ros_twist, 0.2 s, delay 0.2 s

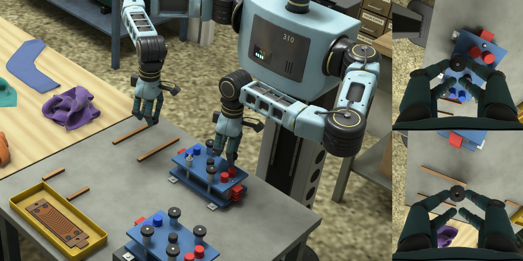R 437 -187 146, -1 0 -100, 92 38 -1, 23, tips 19 -20 131, 19 19 131, -19 9 128, -19 -9 127. L 353 44 111, 0 0 -100, 92 38 0, 23, tips 19 20 131, 19 -20 131, -19 -9 128, -19 9 128. Base. Camera 1441 819 1125, -63 -52 -58, -68 73 9

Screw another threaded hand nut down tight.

right_twist: {linear: {x: 0.000, y: 0.000, z: 0.000}, angular: {x: 0.00, y: 0.00, z: 0.00}}
right_gripper: {position: 0.008}
right_thumb: {thumb_x: 0.000, thumb_y: 0.010, thumb_z: 0.000}
right_index: {index_x: 0.000, index_y: -0.010, index_z: -0.005}
right_middle: {middle_x: 0.000, middle_y: -0.008, middle_z: -0.007}
right_ring: {ring_x: 0.000, ring_y: 0.008, ring_z: -0.007}
left_twist: {linear: {x: -0.033, y: 0.017, z: 0.000}, angular: {x: -0.04, y: 0.01, z: -2.21}}
left_gripper: {position: 0.008}
left_thumb: {thumb_x: 0.000, thumb_y: 0.010, thumb_z: 0.005}
left_index: {index_x: 0.000, index_y: -0.010, index_z: 0.005}
left_middle: {middle_x: 0.000, middle_y: -0.016, middle_z: 0.008}
left_ring: {ring_x: 0.000, ring_y: 0.011, ring_z: 0.008}
cmd_vel: {linear: {x: 0.000, y: 0.000}, angular: {z: 0.00}}
